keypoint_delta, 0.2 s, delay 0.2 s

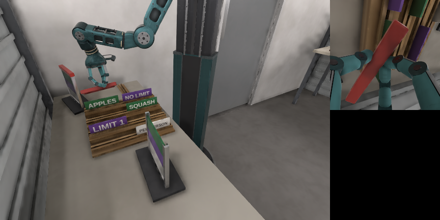R -311 359 766, 23 89 -40, 8 -43 -90, 11, tips 0 -29 153, 5 3 151, -6 3 146. Base. Camera 519, -1 56 83, 100 1 0

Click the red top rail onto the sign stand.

R519465389496504503539481493t500542473i467475462m520484482 B500500500
